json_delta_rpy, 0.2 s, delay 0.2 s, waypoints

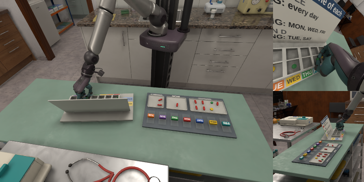R 661 -166 831, 0 0 -100, 98 -18 0, 1, tips 17 34 106, 18 57 108, 6 43 69, -10 41 62, -21 40 55. Base. Camera 988 385 1414, -61 -38 -69, -50 87 -4

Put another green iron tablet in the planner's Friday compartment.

{"arm": {"position": {"x": -0.7, "y": 1.5, "z": 0.2}, "grip": 0.01, "thumb": {"thumb_x": 0.0, "thumb_y": 1.4, "thumb_z": -1.2}, "index": {"index_x": -0.1, "index_y": -1.9, "index_z": -1.0}, "middle": {"middle_x": 0.0, "middle_y": 0.0, "middle_z": -0.1}, "ring": {"ring_x": -0.1, "ring_y": 0.1, "ring_z": 0.0}, "little": {"little_x": 0.4, "little_y": 0.0, "little_z": -0.2}}, "base": {"forward": 0.1, "left": -0.6, "turn_left": 0.0}}
